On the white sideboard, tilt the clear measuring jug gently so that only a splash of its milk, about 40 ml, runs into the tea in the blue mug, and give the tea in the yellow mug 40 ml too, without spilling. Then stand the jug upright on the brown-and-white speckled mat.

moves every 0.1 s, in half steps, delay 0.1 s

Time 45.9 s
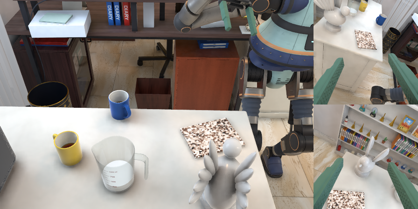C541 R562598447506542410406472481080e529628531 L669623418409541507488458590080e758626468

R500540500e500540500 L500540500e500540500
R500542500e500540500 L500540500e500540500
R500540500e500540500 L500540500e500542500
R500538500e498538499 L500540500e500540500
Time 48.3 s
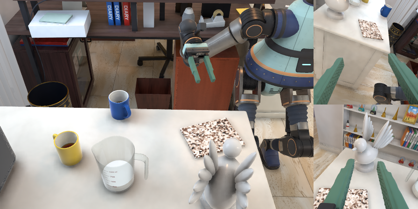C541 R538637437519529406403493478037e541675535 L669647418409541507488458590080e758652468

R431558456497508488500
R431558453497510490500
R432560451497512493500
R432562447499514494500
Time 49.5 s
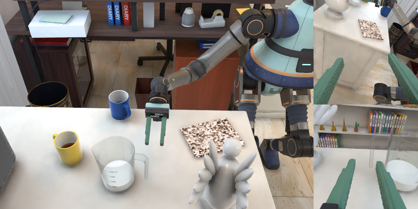C541 R497673403490524404401502511037e545678516 L669647418409541507488458590080e758652468

R480508476500512503500
R490502490
hold
R500498500499502502500
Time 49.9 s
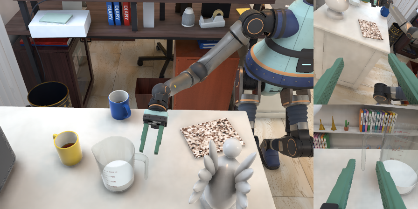C541 R493675398482525405402500518037e545678511 L669647418409541507488458590080e758652468

R500498500
R500500500500500500500
hold
R501500498
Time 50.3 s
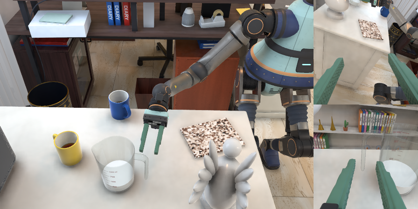C541 R493675398482524405402500519037e545678511 L669647418409541507488458590080e758652468

R500504490497500500500
R501508478494500501500
R498512464492500501500
R497512456492500501500
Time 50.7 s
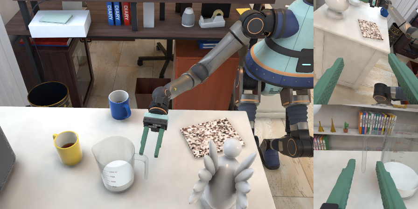C541 R493676395482521404402500519037e546678509 L669647418409541507488458590080e758652468

R497514453492498501500
R493510458492498501500
R494510464493500503500
R497506470494500501500
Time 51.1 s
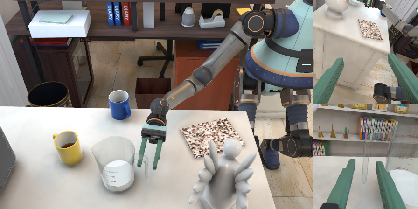C541 R492678385483515403402500518037e548676499 L668647418409541507488458590080e758652468

R498504479
R498502489
R499502494
hold
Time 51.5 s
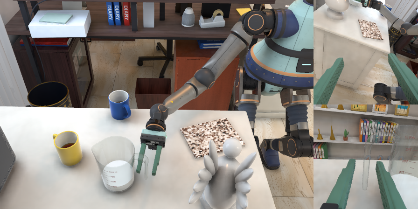C541 R491679381483513402402500518037e549674493 L669647418409541507488458590080e758652468

hold
R500500500499500502463
hold
hold
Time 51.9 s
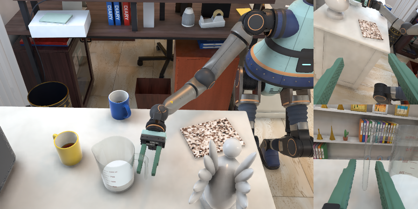C541 R491679381483512402402500518030e549674493 L669647418409541507488458590080e758652468

hold
hold
hold
R500498500
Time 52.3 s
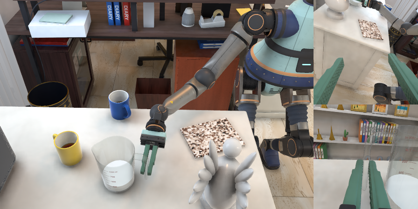C541 R491679381482512402402499518010e549674493 L669647418409541507488458590080e758652468

R500486500500500497500
R500474500
R500458500e493496503
R499446502e493494503
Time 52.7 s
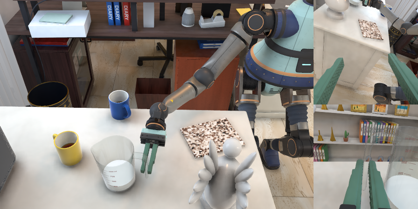C541 R491676381483513402402502518009e549673493 L668647417409541507488458590080e758652468

R499452502499500504500
R500468500
R501484498499500504500
hold
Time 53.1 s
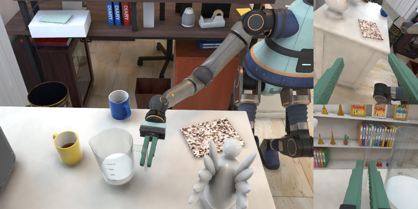C541 R491668381483513402402501518009e547672494 L668647417409541507488458590080e758652468

hold
hold
R502486511499502502500
R504476522498504499500
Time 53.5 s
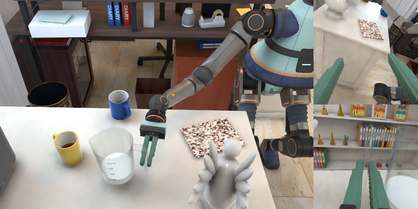C541 R491668381482513402402501518009e547672494 L668647417409541507488458590080e758652468

R504464535496504495500
R503458547494506491500
R503450561493508485500
R501444574492510480500
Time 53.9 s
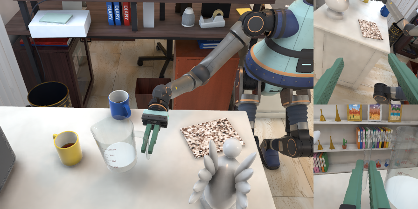C541 R492661390479512403403508522010e546675501 L668647417409541507488458590080e758652468

R501442584491512474500e507526545
R502444590491514471500
R502448590490514469500
R502452587489512467500
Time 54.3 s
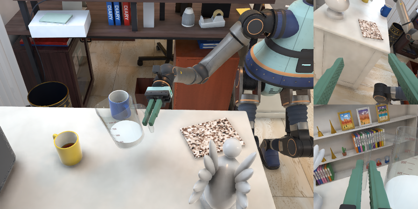C541 R493649408472511405409530530009e547680511 L668647417409541507488458590080e758652468

R503460581489512470500
R505466575489512470500
R507472566488510472500
R507476562487508473500
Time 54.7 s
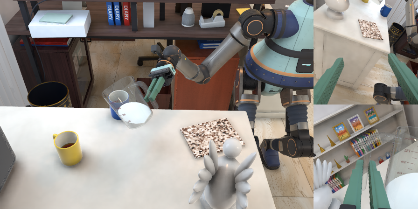C541 R494641425466511407423553535009e551684516 L668647418409541507488458590080e758652468

R508480555489508477500
R506486546490506480500
R505490541488504482500
R504492535490504483500
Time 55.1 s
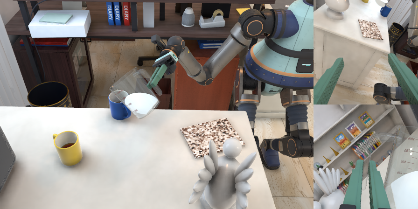C541 R495638437462509408435568533009e554687518 L668647418409541507488458590080e758652468

R503494530492504487500
R503498524494504488500
R499500519494502491500
R498500513496500492500
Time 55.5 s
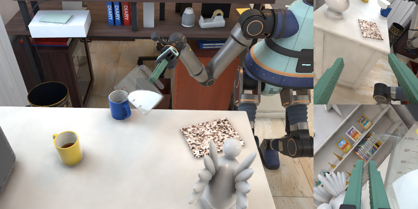C541 R496637443461508408444577531009e557689518 L668647418409541507488458590080e758652468

R499500509496500495500
R498500506498502496500
R498498503498502499500
hold
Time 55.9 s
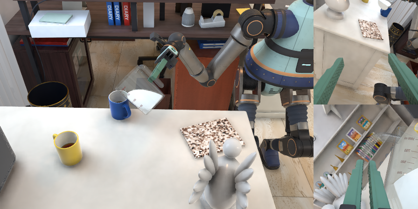C541 R496638445460508409448580530009e558690518 L668647418409541507488458590080e758652468

hold
hold
hold
R502498501500500500500
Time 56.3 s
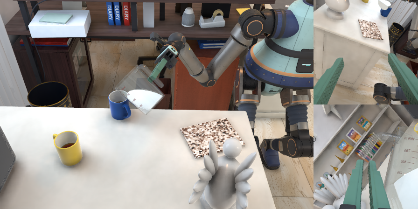C541 R495638445460508409448580529009e558690518 L668647418409541507488458590080e758652468

hold
R500498500
hold
hold
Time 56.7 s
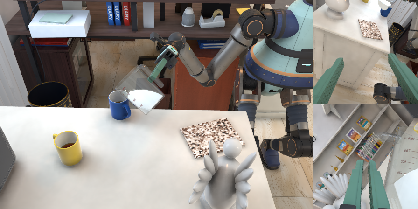C541 R495638445460508409448581529009e558690518 L668647418409541507488458590080e758652468

hold
hold
hold
hold
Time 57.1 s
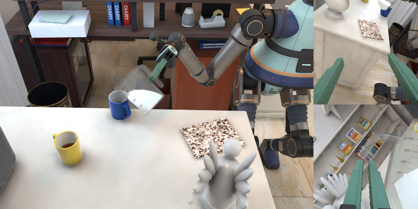C541 R495638445460508409448581529009e558690518 L668647418409541507488458590080e758652468

hold
hold
hold
R499498502498500499500
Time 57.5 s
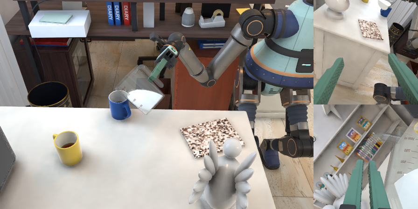C541 R495638445460508409448580529009e558690518 L668647418409541507488458590080e758652468

R498498503498500496500
R498498503498500496500
R497498505499500494500
R497498505497500493500
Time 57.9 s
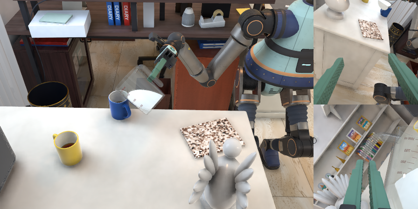C541 R495638445461508408451583528009e558690518 L668647418409541507488458590080e758652468

R494498505497500493500
R494500505497500490500
R494498505497500490500
R494498505497500493500
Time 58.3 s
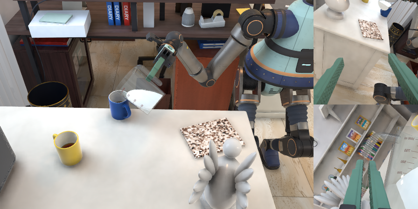C541 R494638446461509408457586526009e558689517 L668647418409541507488458590080e758652468

R493500503497500493500
R493500503
R496498502500500497500
R499498502500500497500
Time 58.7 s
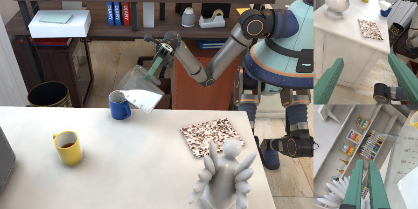C541 R492638447462509408461589525009e557689517 L668647417409541507488458590080e758652468

hold
hold
R500498500
hold
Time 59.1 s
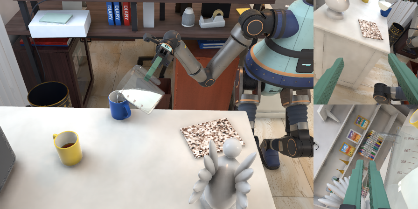C541 R492638447462510408462589525009e557689516 L668647418409541507488458590080e758652468

hold
hold
hold
hold
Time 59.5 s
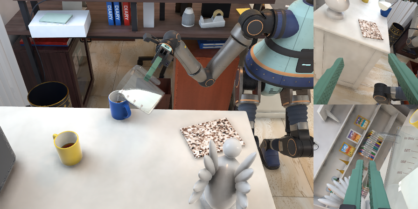C541 R492638447462510408462589525009e557689516 L668647418409541507488458590080e758652468

hold
hold
hold
hold
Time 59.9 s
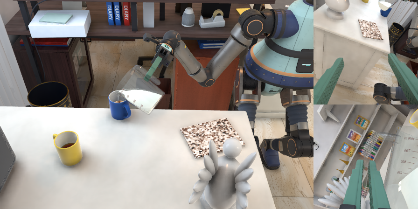C541 R492638447462510408462589525009e557689516 L668647418409541507488458590080e758652468

hold
hold
hold
hold
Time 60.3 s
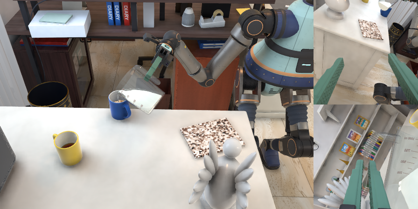C541 R492638447462510408462589525009e557689516 L668647418409541507488458590080e758652468

R499496502498500499500
R496492502498500496500
R495490504496500495500
R495492504
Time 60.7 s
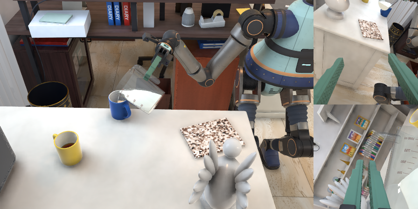C541 R491637447462509408464590524009e556688516 L668647418409541507488458590080e758652468

R496496502498500499500
hold
hold
hold
